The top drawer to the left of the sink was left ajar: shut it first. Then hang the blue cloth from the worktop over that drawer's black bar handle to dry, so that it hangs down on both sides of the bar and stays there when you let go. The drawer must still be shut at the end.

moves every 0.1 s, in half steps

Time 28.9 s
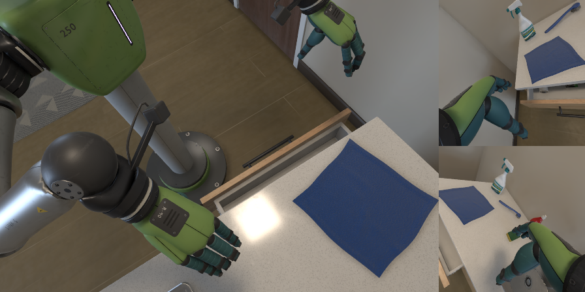C564 R476609264500600500585500448096t515488623i521606624m504606625r487607622l472604602e381601261 L544626358500600500415500552096t515512623i521394624m504394625r487393622l472396602e518611449

hold
Rt507504501i500503499m500501500
Rt537527501i501509496m500509499r500504499
Rt557557487i503525486m500522495r499513495l497504497
Rt548580466i505530479m500538483r497528485l494509493
Rt508585454i504526478m500534480r496530480l490516486
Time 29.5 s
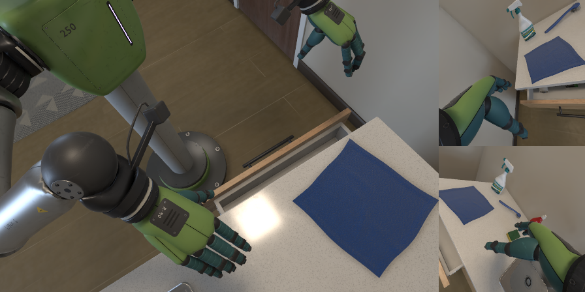C564 R476609264500600500585500448072t575543611i524628612m504632619r486623615l469607601e381601261 L544626358500600500415500552096t515512623i521394624m504394625r487393622l472396602e518611449

Rt485558465m501520484l491516485
Rm501508492r498509491l494510489
Rt489509497r499504495
Rt492504499l499503497 Lr500501500
R500504504 Lt500494501i500506501m500506500r500506500l500504502
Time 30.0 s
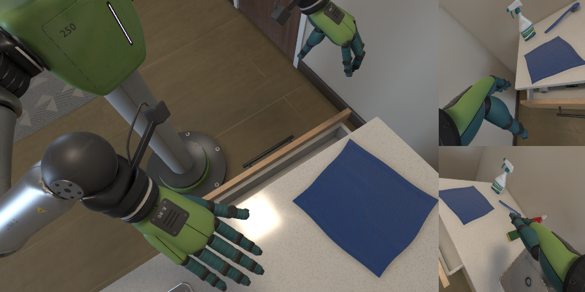C564 R476609264500600500585500448030t559602576i526640602m505653602r483644598l461621588e381601261 L544626358500600500415500552096t515512623i521394624m504394625r487393622l472396602e518611449

R500512513499500498500t497502499 L501502497500502500500t500489501i500511501m500512500r500512500l500509504
R500526527497500495500 L504504494500506500500t500488501i500512501m500512500r500512500
R501542542496500493500 L504508489500508500500t500488500i500512500m500512500r500512500l500504502
R501556560494500492500t499501499 L506510486500512500500t500488500i500511500m500512500r500512500l501506503
R503566572493500490500t501500500 L509512482500514500500t500488500i500510500m500512500r500512500l501511503
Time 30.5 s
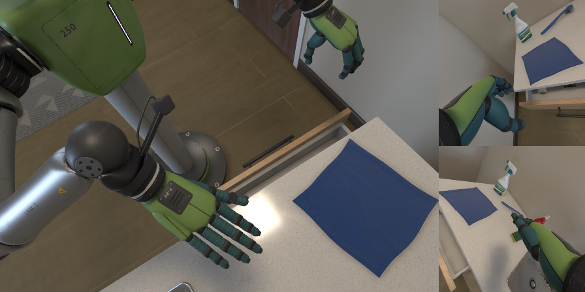C564 R477618274505600496585494448028t556604575i526640602m505653602r483644597l460623585e379607262 L545628355500600500418500558066t515494624i521413626m504412625r488412622l472405607e518612449

R501572578492500488500 L510516479500518500500t500495500i500501500m500501500r500505500
R501574578494500487500t499500500 L512518474500520500500t501484498i500507499m500503499r500503500l500508500
R501574578495500489500t497501500 L512520471500522500500t500498500i500503500m500503500l500503500
R502574580493500490500 L512520471499522498500t500492499i500507499m500506499
R502574580492500488500t499501500e519546520 L513520473499522498500t499505500i500499500m500502500
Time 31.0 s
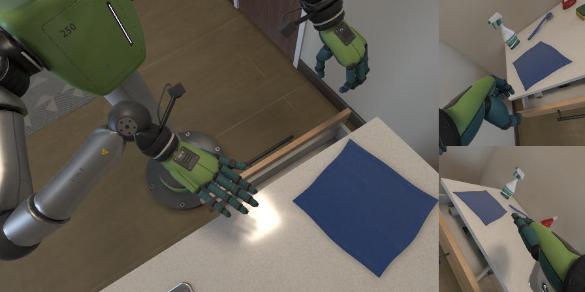C564 R478638295516598490584481449027t554604574i526640602m505653602r483644597l460623585e381620265 L548632348500600500431500572046t515482624i521422625m504420625r488419622l473417609e518614445

R501574578494500487500t501500500e521548523 L512520474500522500500t500504500
R501574578494500487500e525554528 L511520472500522500500m500499501
R501574578492500488500t501500500 L512518471500524500500
R502572575493500490500t501499500 L513518473500522500500
R501574578493500490500t499500500 L512518471497522499500
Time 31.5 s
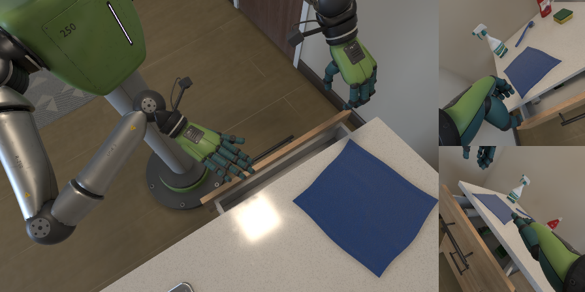C564 R478658316527595483581468450028t557604574i526640602m505653602r483644597l460623585e388635273 L551638341500600501448499586050t515485624i521420625m504420625r488419622l473417609e518616439

R501576578492500488500t497501500e528556546 L512520471497522499500
R502574580492500488500t498501500e527554549 L513520473500522500500
R502572575494500487500t498501500e525554555 L513518473500522500500
R501574578494500487500t501499500i501503496e522554558 L512518471500522500500
R505576569493500490500e521548559 L512520474500522500500
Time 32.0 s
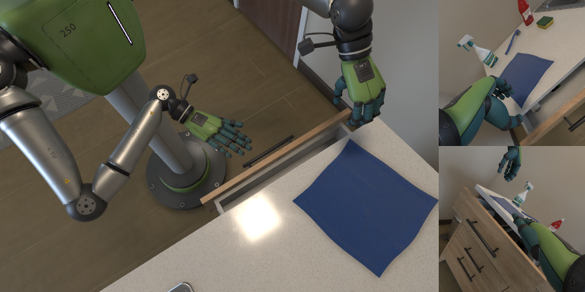C564 R479678337538589476576455453027t554605574i526640602m505653602r483644597l460623585e395651288 L555643333499600500468500595050t515486624i521420625m504420626r488419622l473417609e518618431

R514578558494500492500e517542556 L511520472499522498500
R524584544497500495500t501500500e514536551 L512518471499522498500
R536586527498500496500e513528545 L512518471500524500500
R542584512e514520538 L513520473500522500500
R546578502e514514533 L514522475500520500500
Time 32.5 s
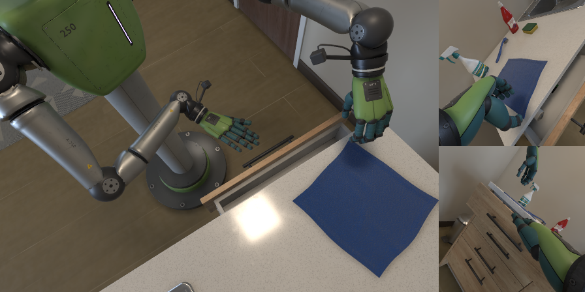C564 R487700348542587473573450454028t556604574i526640601m505653602r483644597l460623585e400660301 L558649325500600500489500599050t515486624i521420625m504420626r488419622l473417609e517618420

R544564489e512508523 L513522478500516500500
R540544478e509500509 L513526478499514498500
R536524464e508492494 L514528479499510498500
R534508452e504486482 L514530484500506500500
R532502444e502484477 L513532487502504499500
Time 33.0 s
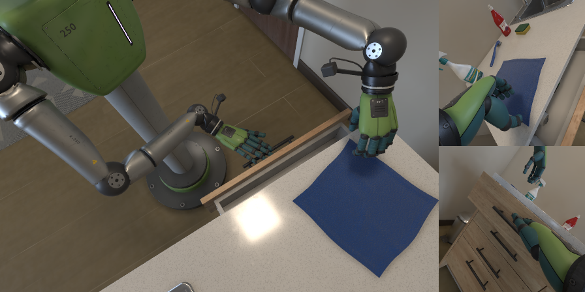C564 R498711341542587473574450455028t555604574i526640601m505653602r484644598l460623585e403659304 L562656320500600500501500600050t515486624i521420625m504420626r488419622l473417609e515618409

R535500436r498502499e503480474 L513534487
R537500435r497502499e504480476 L513534487
R537498435e504480478 L513530489
R534498438r496501499e505480479 L512524492
R530498444e505482484 L508520494
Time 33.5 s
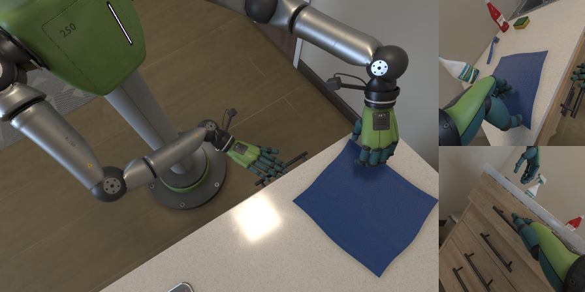C564 R507711325542586473574450455028t555604574i526640601m505653602r484644599l460623585e404654298 L565665317500600500502500600050t515486624i521420625m504420626r488419622l473417609e512618402

R521498458 L504514496
R512498471r496502498 L504508498
R508498485r496501498 L504504498
R504498494502500499500
Rr499502497
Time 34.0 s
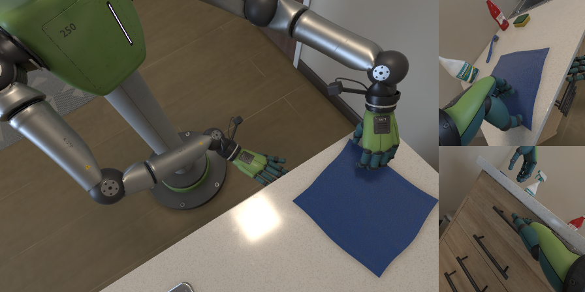C564 R510711319542587473574450454028t555604574i526640601m505653602r480643600l460623585e404653297 L566667316500600500502500600050t515486624i521420625m504420626r488419622l473417609e511618399

Rr502503496
Rr502503497
hold
R502500499r501502498
R504500496r500502497
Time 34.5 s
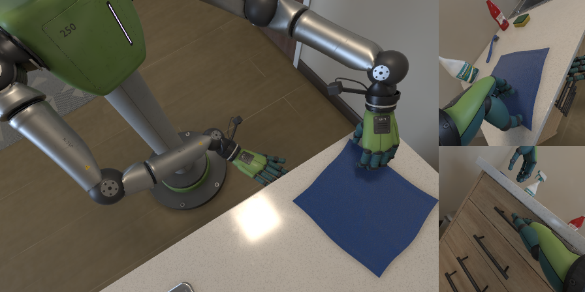C564 R510711319543587474574450454028t555604574i526640601m505653602r482646597l460623585e404653297 L566667316500600500502500600050t515486624i521420625m504420626r488419622l473417609e511618399

R504500491
R504500491
R504500491r500501498
R504500491
R504500491r500501498
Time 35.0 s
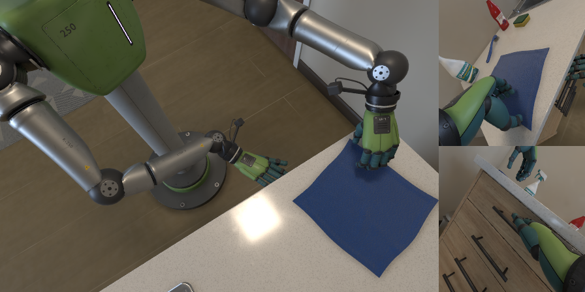C564 R512711317543587474574450454028t555604574i526640601m505653602r483644599l460623585e405652296 L566667316500600500502500600050t515486624i521420625m504420626r488419622l473417609e511618399

R506500490r500501498
R507502487r499502497
R500502500r499503496
Rr498503495
Rm499500499r498503494
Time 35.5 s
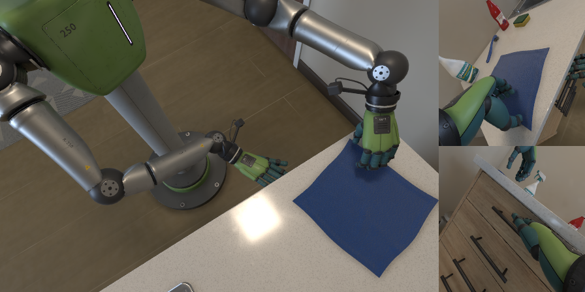C564 R512711316543586473573449455028t555604574i526640601m505653602r483643601l460623585e404653297 L566667316500600500502500600050t515486624i521420625m504420626r488419622l473417609e511618399

hold
Rr499502495
Rr499503496
Ri500503496r498505494 L500502500
L500506500
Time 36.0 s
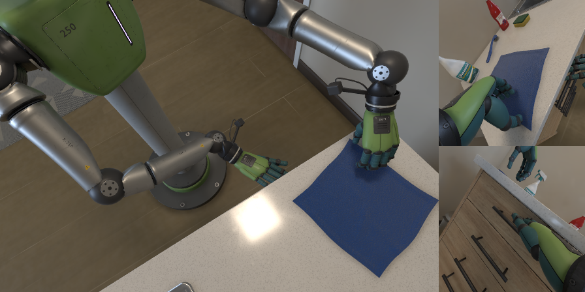C564 R512711317543586473574450455028t555604574i526640601m504653602r483645596l460623585e404653297 L566667316500600500502500600050t515486624i521420625m504420626r488419622l473417609e511618399

L500510500
Rr498501500 L500510500
Rr498500501 L500510500
Rr498500501 L500512500
Rr498501499 L500512500
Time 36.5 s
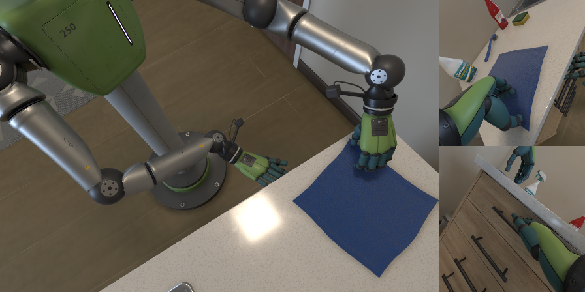C564 R512711317543586473573449455028t555604574i526640601m504653602r483645597l460623585e404653297 L566670316500600500502500600050t515486624i521420625m504420626r488419622l473417609e511619399

Rr498501500 L500510500
Rr498500501 L500510500
Rr498500500 L500510500
L500512500
L500512500
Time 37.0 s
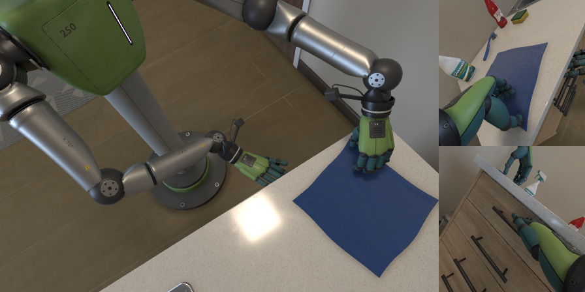C564 R512711317543586473573449455028t555604574i526640601m504653602r483644599l460623585e405653297 L566673316500600500502500600050t515486624i521420625m504420626r488419622l473417609e510620398

L500512500
Rr498502497 L500510500
L500512500
Rr498503496 L500516500
R500500500500500500500 L500500500
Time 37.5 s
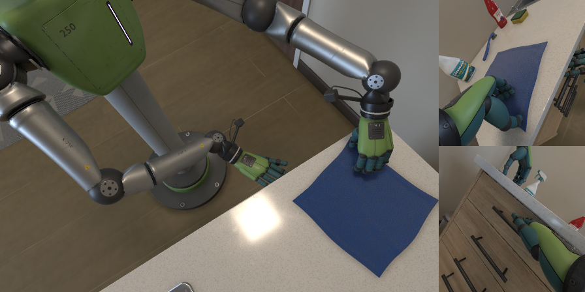C564 R512711317543586473574450455028t555604574i526640601m504653602r483643600l460623585e404652297 L566674316500600499502501600050t515486624i521421625m504421625r488419622l473417609e510620398

Rr497503495 Lt499500501
Rr498503494 Lm500499500
Rr498503494
Rr498504493
Rr499504492
Rr499505491 Lt500497499i500503500m500503500r500503500l500503500
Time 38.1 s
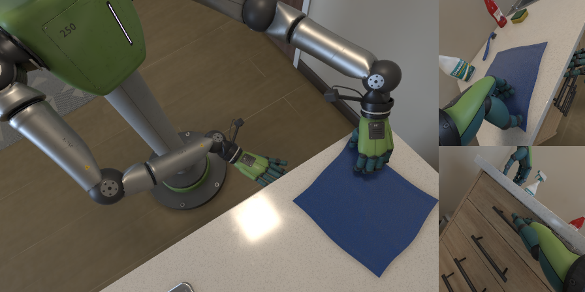C564 R512711317543586473573449455028t555604574i526640601m504653602r482645597l460623585e404653297 L566674316500600500502500600050t515486625i521420625m504420625r488419622l473418609e510620398

R499500503r499505490 L500504500t500495499i500505500m500505500r500505500l500504500
R492500511r499503493 L500506500r500505500l500504500
R482502522r500500499 Lt500496500i500505500m500505500r500505500l500504500
R475504530r501498505 Lt500496500i500505500m500505500r500505500l500504500
R468504539r501497506 Lr500505500l500504500
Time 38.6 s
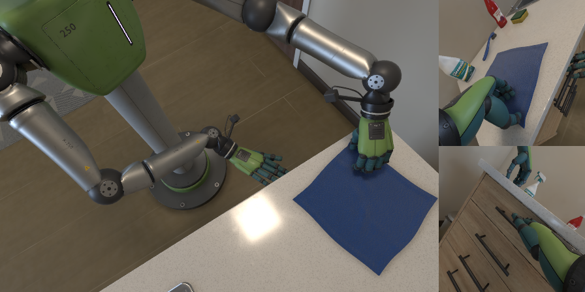C564 R507711322543586473573449455028t555604574i526640601m504653602r481648592l460623585e403654297 L566674316500600500502500600038t515480624i521427625m504427625r488428622l473425609e510620398

R463504543501500502500r501498505e489512505 Lt500496500i500505500m500504500r500505500l500504500
R459506547r501498504e490512507 Lt500496500m500504500r500505500l500504500
R460506545e487516509 Lt500496500i500504500m500504500r500505500l500505500
R457512539e481516507 Lt500496500i500505500m500504500r500505500l500505500
R454518534501498502500e479516504 Lt500496500m500504500r500505500l500505500
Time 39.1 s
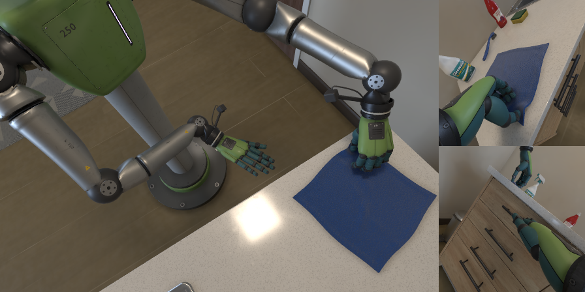C564 R496713334542587474574450455028t555604574i526640601m504653602r483645597l460623585e399659299 L566674316500600500502500600028t515475624i521433625m504433625r488436622l473432609e510620398

R453522526e475514499 Lt500496500i500505500m500504500r500505500l500505500
R450526521501496502500 Lt500495500i500505500m500504500r500505500l500505500
R450528516501496502500 Lt500495500i500505500m500504500r500505500l500505500
R448530517502496504500 Lt500495500i500505500m500504500r500505500l500505500
R448530517502496504500 Lt500495500i500506500m500504500r500505500l500505500
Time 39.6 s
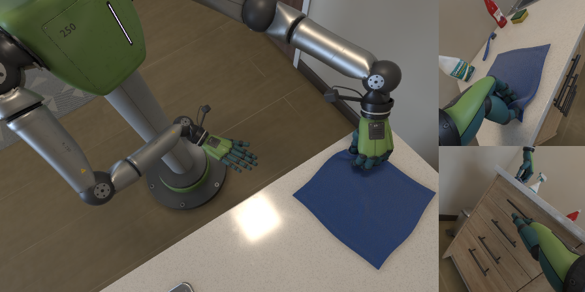C564 R482721339541588476576452457028t555604574i526640601m504653602r483645597l460623585e391663299 L566674316500600500502500600015t515469624i521439626m504439625r488444622l472440609e510620398

R450528516501496502500e473508496 Lt500495500i500506500m500504500r500505500l500505500
R455524513501496502500e479506495 Lt500495500i500506500m500504500r500506500l500506500
R463520512e480506496 Lt500495500i500507500m500504501r500506500l500506500
R475514508501498502500 Lt500494500i500507499m500504500r500505500l500506500
R488508504 Lt500494500i500508498m500505500l500505500
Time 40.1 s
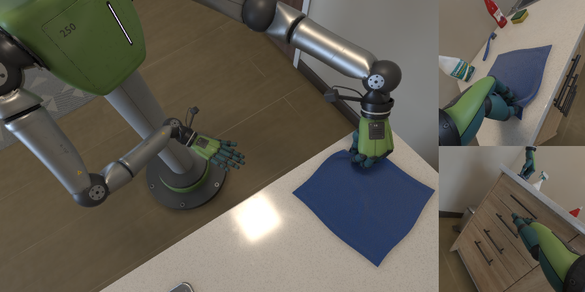C564 R472726342541588478578453458028t555604574i526640601m504653602r483645597l460623585e385665298 L566674315500600500502500600004t515464625i521446626m504445626r487452622l472449610e510620398

R496504502 Lt500492499m500506499
R498502501 Lt500497499i500503499m500506500
L499496503m500506499
L499482503t500493498i500504499m500502499
L500456504t502479493i499510496m500504497
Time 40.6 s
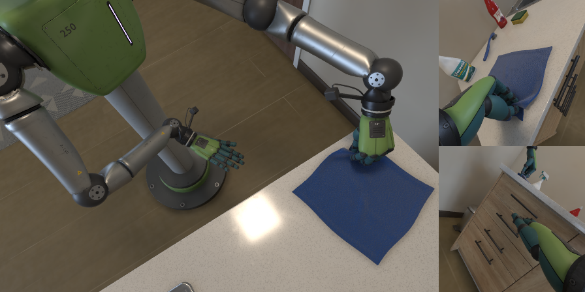C564 R472726343541589478578454458028t555604574i526640601m504653602r483645597l460623585e384665298 L566671316500600500502500600001t515464626i522447626m504448626r487453622l472451610e510620399

L497430504t503468487i498516493m501506496
L491416504497498499500t505462482i497520491m501509495
L482414504493496499500i498520491
L470424506486492498500
L459436507479488495500m501510495e515518584
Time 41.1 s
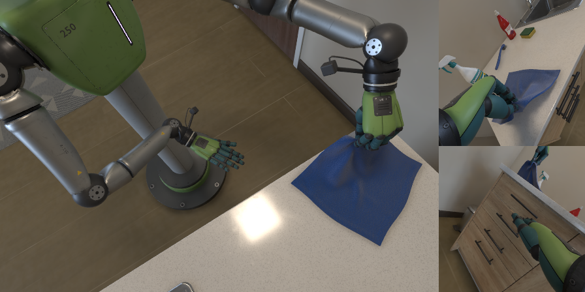C564 R472726343541589478578454458028t555604574i526640601m504653602r483645597l460623585e384665298 L561649317502600493497507600000t514461625i521447626m504448626r487453622l472451610e515618410

L449446510474486493500
L440452510470484495500
L438456511468484494500
L438456511468484494500
L436454510468484494500
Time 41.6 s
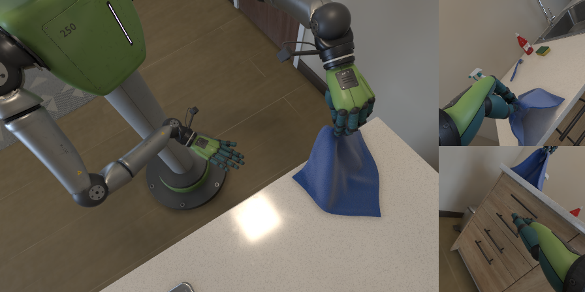C564 R472726343541589478578454458028t555604574i526640601m504653602r483645597l460623585e384665298 L546636319513593467483535592000t514461625i521446626m505447626r487453622l472451610e515626433

L435454508468484494500i498521490
L437456509470484493500
L437456509470484493500
L437458509468484494500
L439458508467484492500t504466483
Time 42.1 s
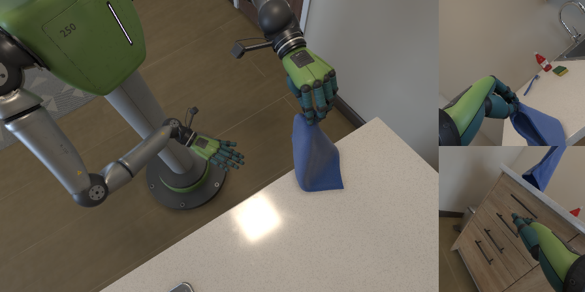C564 R472726343541589478578454458028t555604574i526640601m504653602r483645597l460623585e384665298 L529623321527578444473562574000t515460625i523446627m505446627r487453622l472451610e511635443

L439456508469484491500
L439456513471484492500
L442460522471486492500
L447466533473490491500
L460484536480494492500
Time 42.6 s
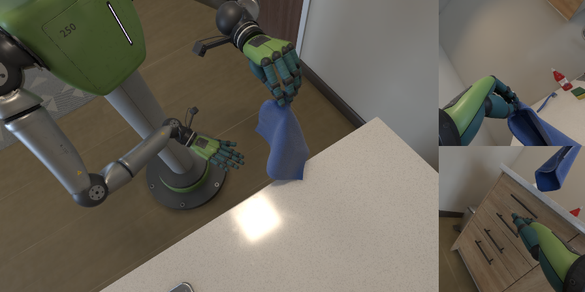C564 R472726343541589478578454458028t555604574i526640601m504653602r483645597l460623585e384665298 L514612327540559430471581551000t515459625i524446627m505446627r487453622l472451610e501650443

L471504530486498494500
L487530513491500496500
L500548496496500496500
L509552482
L512546479500500500500
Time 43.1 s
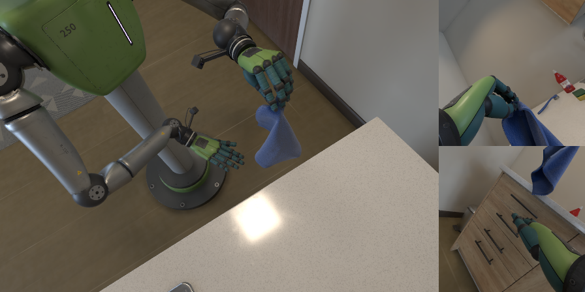C564 R472726343541589478578454458028t555604574i526640601m504653602r483645597l460623585e384665298 L513621328543553427474585546000t515459624i524446627m505446627r487453622l472451610e491660448

L513534478e491510491
L512522479
L508512485
L504506491
L503502496
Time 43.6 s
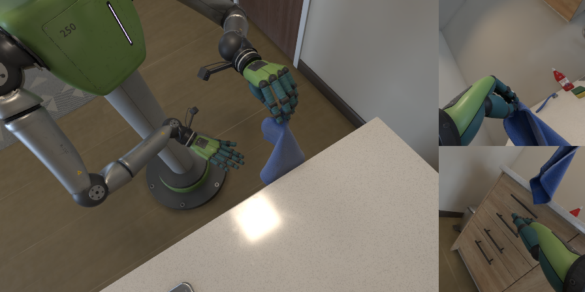C564 R472726343541589478578454458028t555604574i526640601m504653602r483645597l460623585e384665298 L516626324542553427473585546000t515459624i524446627m505446627r487453622l472451610e489662445

hold
hold
hold
hold
hold
